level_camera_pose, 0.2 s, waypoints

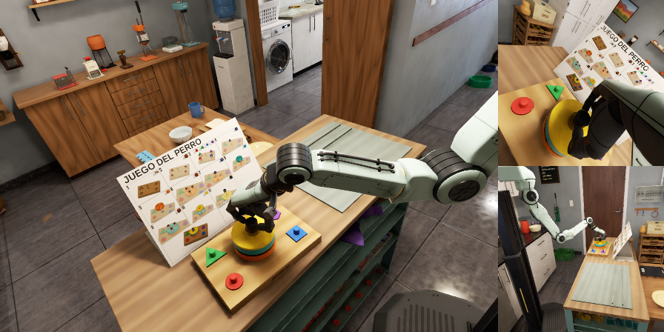R -68 578 506, 1 100 0, -86 0 51, 22, tips 23 27 129, 23 84 130, 8 53 81, -13 50 72. Base. Camera 1590, -8 59 80, 99 13 0
R483644377501600500414500551022t500500500i500500500m500500500r500500500 B500500500

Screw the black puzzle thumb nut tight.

R483644377500600500403500524022m500499507r500499506
